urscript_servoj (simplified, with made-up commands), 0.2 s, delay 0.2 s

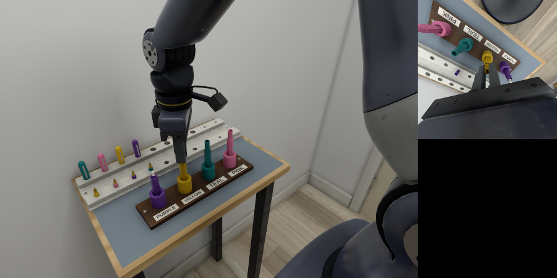R joints -7 34 99 0 47 137, 463 48 96, 0 0 -100, -77 64 0, 10. Torso joints 517. Base. Camera 81 258 434, 66 -49 -57, -61 -79 -3
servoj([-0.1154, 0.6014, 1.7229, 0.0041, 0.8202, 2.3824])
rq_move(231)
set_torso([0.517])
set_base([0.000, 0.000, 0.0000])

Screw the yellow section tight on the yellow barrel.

servoj([-0.1185, 0.5959, 1.7302, 0.0007, 0.8105, 2.3788])
rq_move(201)
set_base([0.000, 0.000, -0.0002])
